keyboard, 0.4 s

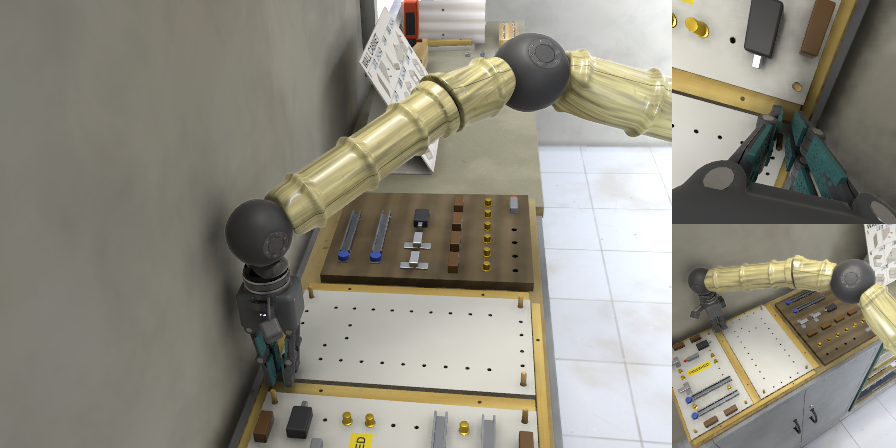R -142 724 805, 0 100 0, -98 0 19, 15. Base. Camera 777, -4 52 85, 100 9 0

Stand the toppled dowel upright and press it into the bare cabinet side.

> d1 r21
